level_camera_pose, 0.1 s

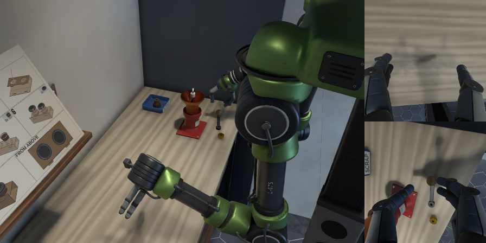R 180 883 1338, -23 95 21, 97 23 2, 46, tips 0 -32 146, 12 31 146, -12 31 146. L -128 826 719, -33 93 18, 46 -1 89, 126, tips 0 75 145, 12 -74 147, -12 -74 147. Base. Camera 976, 0 60 80, 100 -1 0
R545721585477595521597523502046t500500500i500500500m500500500 L468707430467593518546499589126t500500500i500500500m500500500 B500500500

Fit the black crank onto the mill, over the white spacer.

R546726585477595520597523503046
